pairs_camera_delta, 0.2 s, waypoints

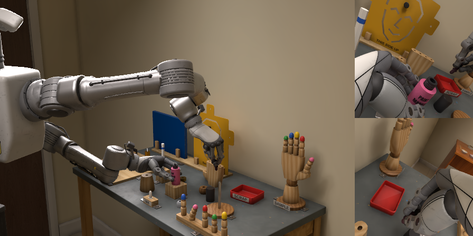R 136 154 1611, 16 91 38, 69 18 -70, 0, tips 17 41 134, 27 56 136, 7 57 135, -11 45 61. L -10 215 1651, 76 53 -39, -56 22 -80, 24, tips 15 -29 133, 27 -69 135, 6 -70 135, -11 -47 60. Base. Camera 1521, -2 -97 -25

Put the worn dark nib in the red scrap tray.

R: position x=+53 y=+22 z=-1 rotation rx=+2.5 ry=+5.9 rz=-1.8 thumb thumb_x=+1 thumb_y=+8 thumb_z=-2 index index_x=-2 index_y=-5 index_z=-2 middle middle_x=+0 middle_y=-3 middle_z=-2 ring ring_x=+0 ring_y=+0 ring_z=+0 | L: position x=+0 y=+0 z=+0 rotation rx=+0.0 ry=-0.1 rz=+0.0 grip=-15 thumb thumb_x=-3 thumb_y=-44 thumb_z=-20 index index_x=-4 index_y=+24 index_z=-10 middle middle_x=+0 middle_y=+19 middle_z=-8 ring ring_x=+0 ring_y=+0 ring_z=+0 | base forward=+0 left=+0 turn_left=+0.0
